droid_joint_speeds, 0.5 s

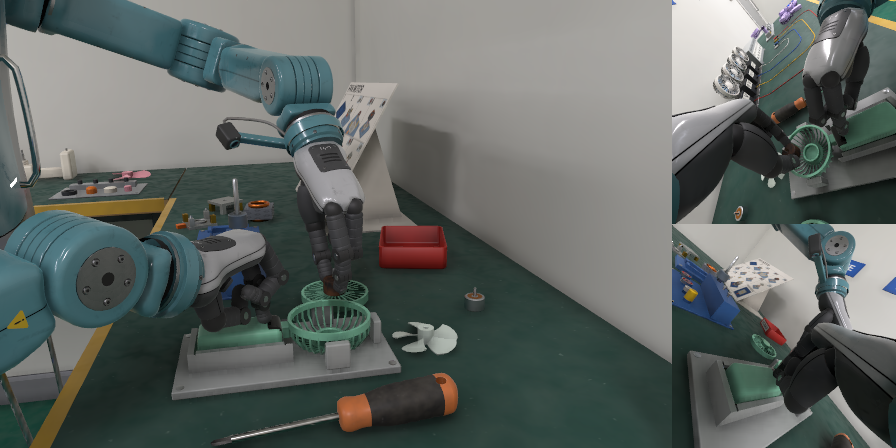R joints 1 29 -35 123 23 -32 -3, 382 -35 49, 35 37 -86, 60 62 51, 0, tips 21 44 80, 17 49 125, 6 44 74. L joints 76 26 -90 96 72 -44 -2, 458 -17 79, 1 -3 -100, -30 95 -3, 8, tips 15 -32 124, 16 -64 125, 7 -45 63. Torso joints 316. Base. Camera 374 -543 278, 16 95 -26, 98 -17 -3

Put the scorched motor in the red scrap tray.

[0.00, 0.00, 0.00, 0.00, 0.00, 0.00, 0.00, 1.00, 0.000, 0.000, 0.000, 0.000, -0.004, 0.000, 0.000, 0.000, 0.000, 0.03, 0.30, 0.06, -0.20, 0.28, 0.05, -0.27, 1.00, 0.004, 0.001, 0.001, 0.000, 0.000, 0.000, 0.000, 0.000, 0.000, 0.001, 0.000, 0.000, 0.000]
